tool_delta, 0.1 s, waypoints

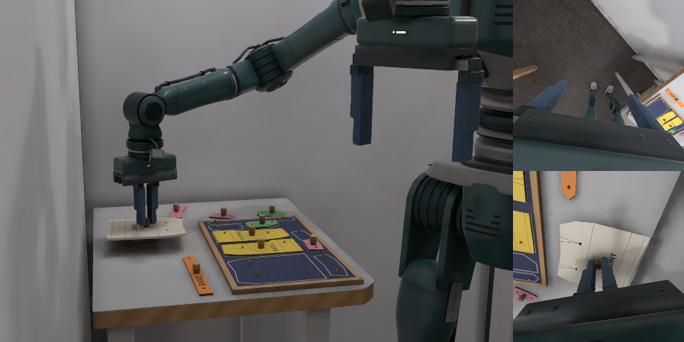R -209 369 1283, -1 100 0, -80 -1 -60, 12. L 153 117 688, 0 100 0, -67 0 74, 110. Base. Camera 423, 0 21 98, 100 0 0

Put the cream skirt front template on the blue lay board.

R541485487500499553488 L500500500 B500500500
